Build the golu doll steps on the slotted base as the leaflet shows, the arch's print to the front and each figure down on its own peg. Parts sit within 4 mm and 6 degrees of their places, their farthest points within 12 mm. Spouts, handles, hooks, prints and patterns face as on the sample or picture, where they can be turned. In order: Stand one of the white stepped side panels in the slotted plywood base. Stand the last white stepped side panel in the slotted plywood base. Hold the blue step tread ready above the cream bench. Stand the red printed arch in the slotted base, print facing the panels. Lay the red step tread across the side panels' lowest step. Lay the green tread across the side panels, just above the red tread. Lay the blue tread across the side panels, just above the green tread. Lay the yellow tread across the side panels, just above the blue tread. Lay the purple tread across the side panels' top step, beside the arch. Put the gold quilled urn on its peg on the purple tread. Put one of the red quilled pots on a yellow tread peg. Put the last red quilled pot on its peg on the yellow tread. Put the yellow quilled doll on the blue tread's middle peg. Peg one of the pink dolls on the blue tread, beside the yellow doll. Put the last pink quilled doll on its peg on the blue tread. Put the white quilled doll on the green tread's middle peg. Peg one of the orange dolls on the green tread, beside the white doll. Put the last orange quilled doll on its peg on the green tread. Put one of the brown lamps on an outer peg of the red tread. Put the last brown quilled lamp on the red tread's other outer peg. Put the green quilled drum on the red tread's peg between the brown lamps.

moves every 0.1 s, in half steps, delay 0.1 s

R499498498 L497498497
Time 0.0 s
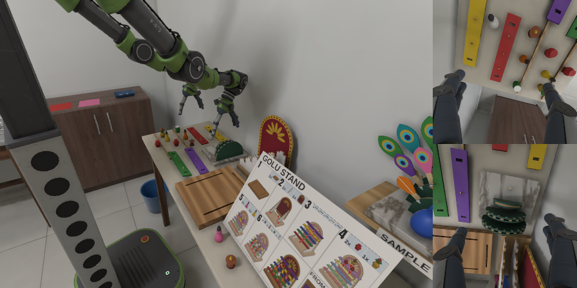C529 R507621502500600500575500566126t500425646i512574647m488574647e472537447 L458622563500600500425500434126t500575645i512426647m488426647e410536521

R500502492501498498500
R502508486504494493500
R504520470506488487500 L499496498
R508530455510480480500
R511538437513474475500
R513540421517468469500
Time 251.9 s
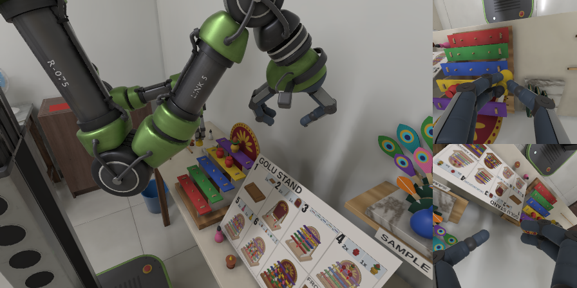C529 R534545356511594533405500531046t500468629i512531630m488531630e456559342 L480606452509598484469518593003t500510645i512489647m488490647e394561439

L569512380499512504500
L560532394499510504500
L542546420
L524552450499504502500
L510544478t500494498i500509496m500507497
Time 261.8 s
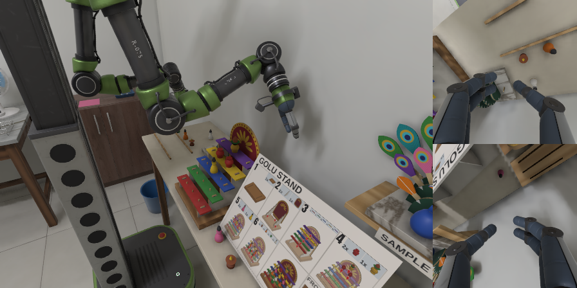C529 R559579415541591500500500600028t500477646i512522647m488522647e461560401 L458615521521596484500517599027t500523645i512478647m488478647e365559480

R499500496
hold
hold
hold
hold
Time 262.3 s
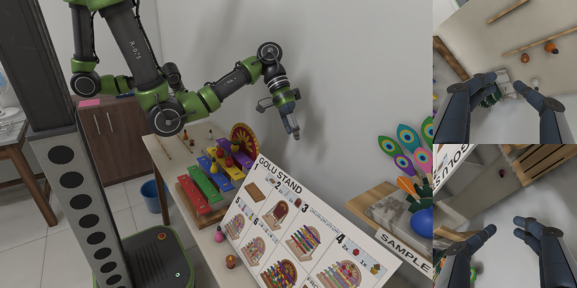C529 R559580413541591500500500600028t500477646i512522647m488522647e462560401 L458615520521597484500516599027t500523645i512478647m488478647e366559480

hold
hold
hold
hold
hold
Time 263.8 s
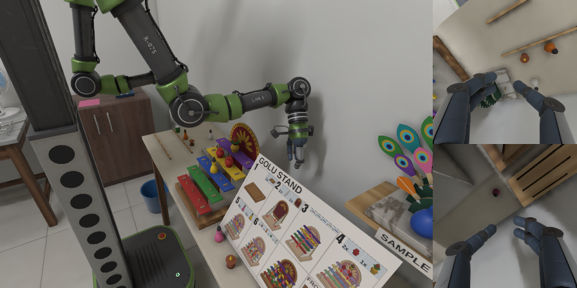C529 R566612416509599508502492600028t500477646i512522647m488522647e477554404 L458615520521597484500516599027t500523645i512478647m488478647e365559480

R462626473515496514500
R460616473510498509500
R468594481507498504500
R480570489
R491540495
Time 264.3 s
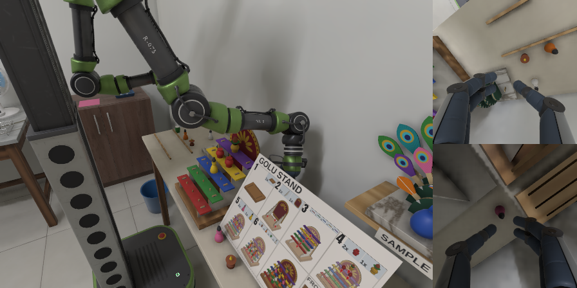C529 R560636412500599516501484599028t500477646i512522647m488522647e479554402 L458615520521597484500516599027t500523645i512478647m488478647e365559480

hold
hold
hold
hold
R496508499
R496520499501500498500
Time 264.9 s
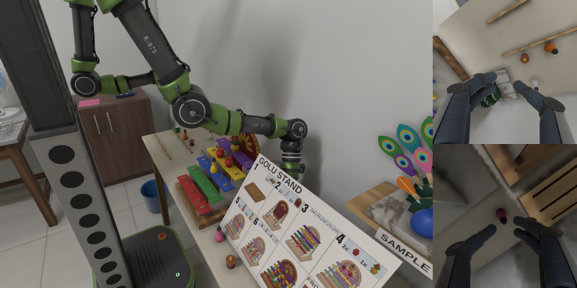C529 R559640412500599516501484599028t500477646i512522647m488522647e480554401 L458615520521597484500516599027t500523645i512478647m488478647e365559480

R498536499
R500546500
R500550500
R498550499
R498540499
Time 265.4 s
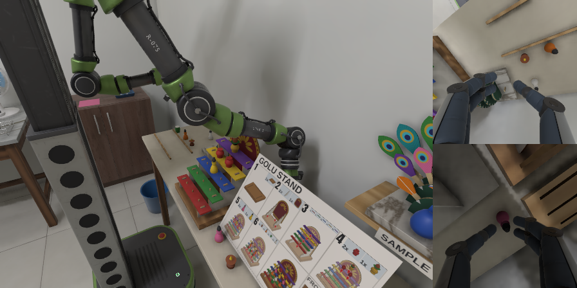C529 R559648412500599516500484599028t500477646i512522647m488522647e483552402 L458615520521597484500516599027t500523645i512478647m488478647e365559480

R496528499
R496514499
R496506499
hold
hold
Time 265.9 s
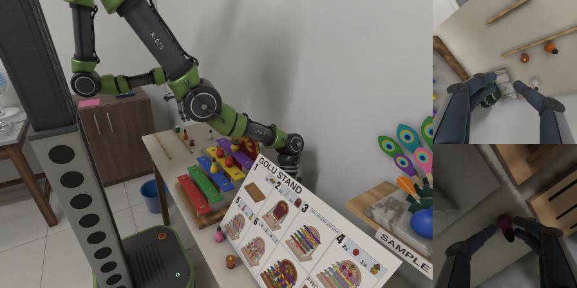C529 R559653412501599516500484599028t500477646i512522647m488522647e487550403 L458615520521597484500516599027t500523645i512478647m488478647e365559480

hold
Rt500505500i500495500m500495500
Ri500494500m500494500
Rt500506500i500494500m500494500
Rt500506500i500494500m500494500
Rt500506500i500494500m500494500
Rt500506500i500494500m500494500
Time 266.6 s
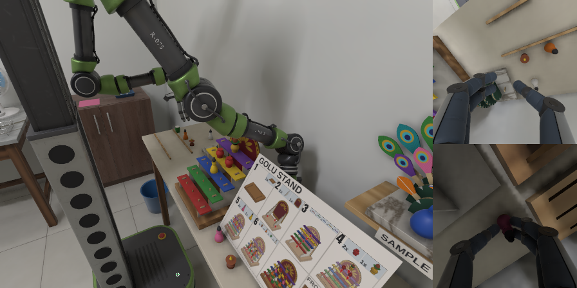C529 R559653412501599516500484599014t500484646i512516647m488515647e487550403 L458615520521597484500516599027t500523645i512478647m488478647e365559480

Rt500506500i500494500m500494500
Rt500501499i500498499m500493499
Rt500503499i500497499m500497499
Rt500506497i500495497m500495497
Rt500508497i500494498m500495497
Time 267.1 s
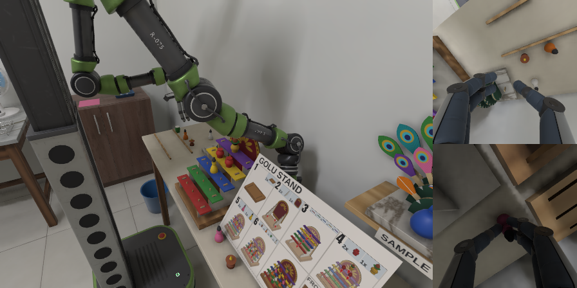C529 R559653412501599516500484599006t500488646i512511647m488510648e487550403 L458615520521597484500516599027t500523645i512478647m488478647e365559480

hold
R498496499
R498486499
R498470499
R499442502
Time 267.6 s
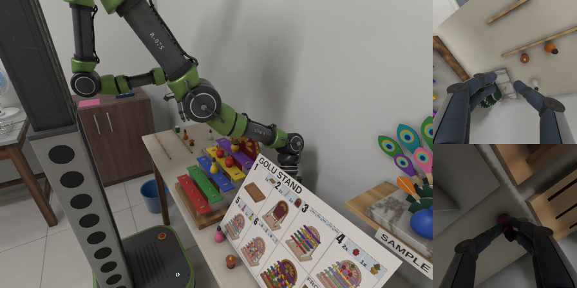C529 R559652412501599516500484599004t500489645i512511647m488510647e487550403 L458615520521597484500516599027t500523645i512478647m488478647e365559480

R501416502499498502500
R511388507499492504500i500493497m500495498
R518370509497486505500t500507497m500494498
R522358512495476505500t500508497i500492497
R519352513493470504500m500493497
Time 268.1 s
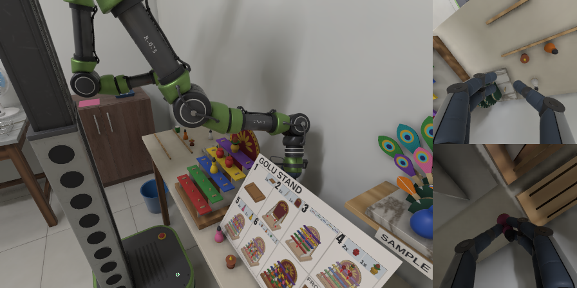C529 R561633413498599515496485599004t500490645i512511647m488510647e480553402 L457615520521597484500516599027t500523645i512478647m488478647e365559480

R507350512494464500500
R492350508494460498500i500491496
R470352504495458495500
R452356502498458493500
R431366502498458491500
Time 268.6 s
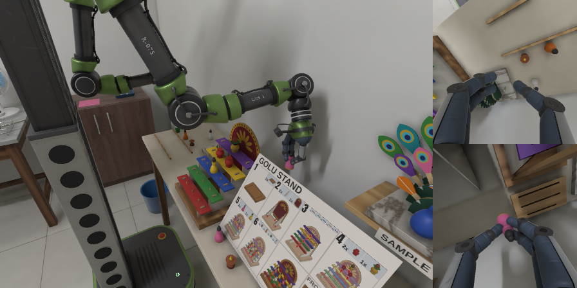C529 R561603414496599510471489595003t500490645i512511647m488510647e476555402 L458615520521597484500516599027t500523645i512478647m488478647e365559480

R414378504500460492500
R394396509500466492500
R379416517502472492500
R367444524502480494500
R359472533501486498500
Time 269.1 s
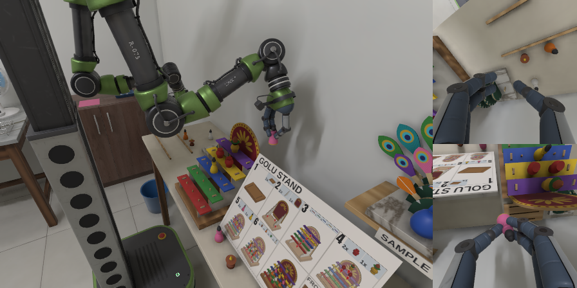C529 R542581416500600510448492585003t500490645i512511647m488510647e461560399 L458615520521597484500516599027t500523645i512478647m488478647e365559480

R356498536502488499500
R355516540502486499500
R360532543504478499500
R365544549506472502500
R373558555505466505500
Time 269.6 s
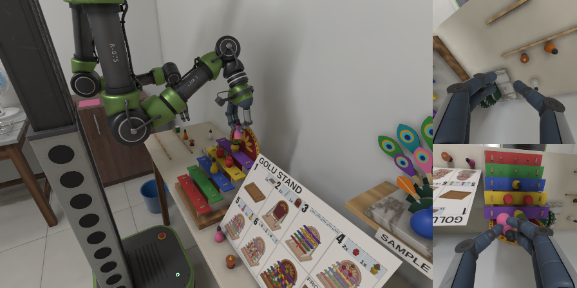C529 R514582425501599511439492579003t500490645i512511647m488509646e439562391 L457615520521596484500516599027t500523645i512478647m488478647e365559480

R384570560504464509500
R401588558500464515500
R417606554498468516500
R441620544498474514500
R459622530499482510500
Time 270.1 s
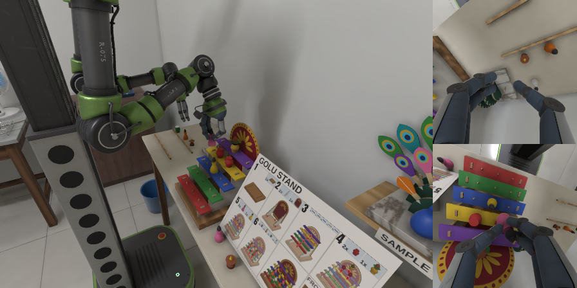C529 R493598436491599511423486562002t500490645i512511647m488508646e429560378 L457615520521596484500516599027t500523645i512478647m488478647e366559480

R477606517
R488580507
R496546501
R498522499500500500500i500491496m500495498
hold
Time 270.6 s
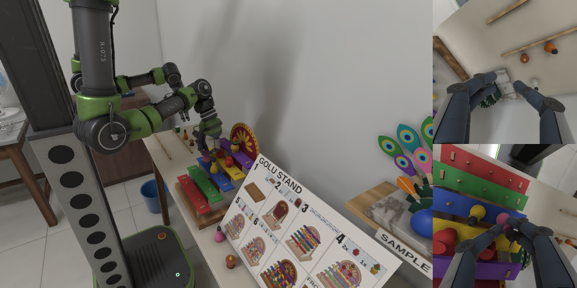C529 R489616439487599510420484557002t500490645i512511647m488508646e429560376 L458615520521596484500516599027t500523645i512478647m488478647e366559480

hold
hold
R499506502
R501512504
R501518504
R501518502
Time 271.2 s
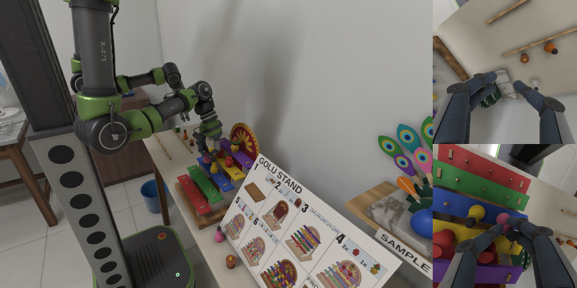C529 R489618440487599510420484558002t500490645i512511647m488508646e429560376 L457615520521596484500516599027t500523645i512478647m488478647e366559480

R499518502
R500516500
hold
hold
R498502499
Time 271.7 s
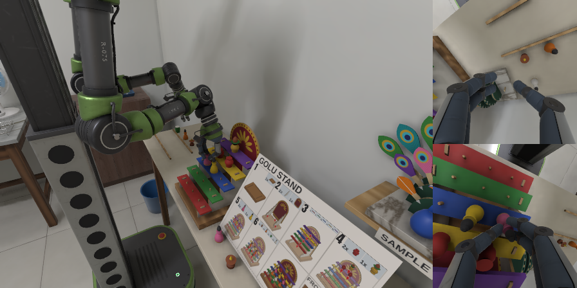C529 R489621440487599510420484557002t500490645i512511647m488508646e429560377 L458615520521596484500516599027t500523645i512478647m488478647e366559480

hold
hold
Rt500504499i500495498m500498500
Rt500499500i500500501m500500501
Rt500498500i500502500m500502500
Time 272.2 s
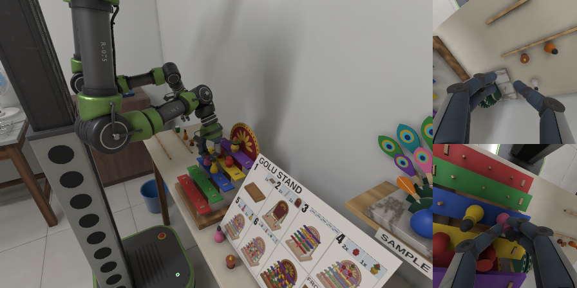C529 R489621440487599510420484557003t500490645i512511647m488509647e429560377 L457615520521596484500516599027t500523645i512478647m488478647e366559480

Rt500497500i500503500m500503500
Rt500496500i500504499m500504499
Rt500492500i500508500m500509500
Rt500492500i500507500
Rt500495500i500504500
